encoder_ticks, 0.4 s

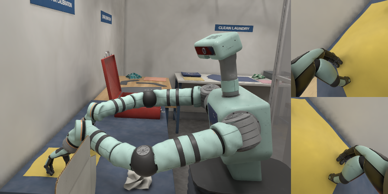R joints 90 33 -74 58 76 -68 70, 716 -96 12, 1 0 -100, 100 2 1, 38, tips 13 15 104, 18 65 105, 4 65 105. L joints 78 31 -50 62 64 -81 68, 709 120 13, 1 0 -100, -100 -2 -1, 38, tips 13 -15 104, 18 -65 106, 4 -65 105. Torso joints 190. Base. Camera 357 1011 528, 4 -97 -23, -100 -5 4
3073,2420,1211,2702,2917,1276,2849,38,13,15,104,18,65,105,4,65,105,2940,2405,1478,2758,2780,1126,2826,38,13,-15,104,18,-65,106,4,-65,105,190,0,0,2048

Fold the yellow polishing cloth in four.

3072,2416,1211,2694,2915,1280,2843,28,13,20,104,18,60,105,4,60,105,2941,2401,1477,2747,2779,1131,2820,28,13,-19,104,18,-59,106,4,-60,105,189,0,0,2048
